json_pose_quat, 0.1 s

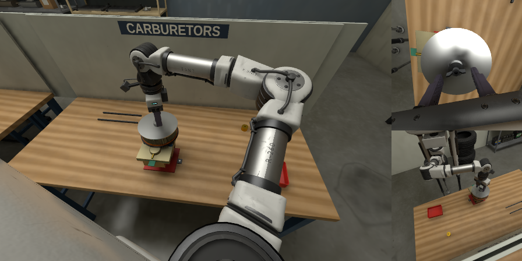R 589 360 227, -1 1 -100, 77 63 0, 56. Base. Head 26 47. Camera 242 34 640, 61 30 -73, 44 -90 0
{"arm": {"position": [0.589, 0.360, 0.227], "rotation": [0.004, -0.428, -0.904, -0.002], "gripper": 0.056}, "base": [0.000, 0.000, 0.000], "head": [0.450, 0.819]}

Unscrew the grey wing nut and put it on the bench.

{"arm": {"position": [0.585, 0.367, 0.226], "rotation": [0.003, -0.428, -0.904, -0.003]}, "head": [0.453, 0.819]}
